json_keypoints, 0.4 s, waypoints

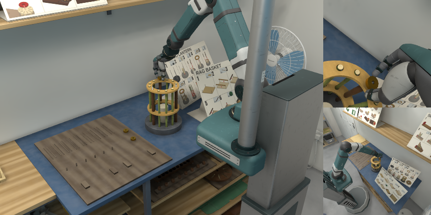R 636 -66 1098, 0 0 -100, 99 -14 0, 16, tips 12 26 125, 18 69 126, 7 44 70. Base. Camera -541 906 1764, 67 -56 -48, -65 -76 -2
{"arm": {"points": [636.6, -65.9, 1218.1, 618.4, -63.7, 1098.2, 654.1, -68.6, 1098.1], "thumb": [12.1, 25.6, 124.9], "index": [17.9, 68.9, 125.8], "middle": [6.7, 44.3, 69.5]}, "base": [0.0, 0.0, 0.000]}

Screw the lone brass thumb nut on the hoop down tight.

{"arm": {"points": [636.7, -66.1, 1218.1, 626.4, -64.8, 1098.2, 646.2, -67.5, 1098.1], "thumb": [2.4, 37.9, 124.2], "index": [27.9, 56.5, 123.9], "middle": [6.6, 44.3, 68.7]}}
